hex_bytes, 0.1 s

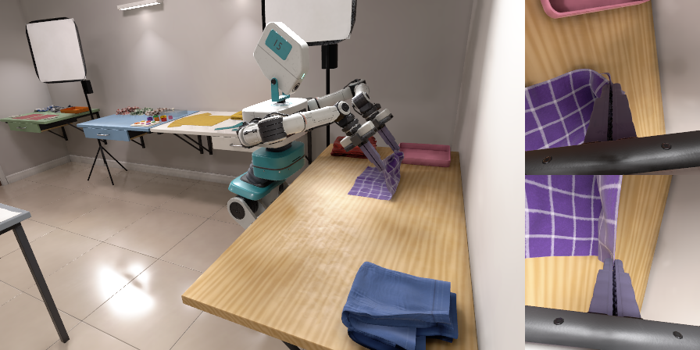R 406 464 1124, 54 79 -30, 69 -62 -39, 2. L 545 474 1348, 52 79 -33, 66 -62 -43, 2. Base. Camera 1369, -3 38 92, 100 8 0

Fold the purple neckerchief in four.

7F47767F8809802800FC97EF78A7F6809806812FB4800800800
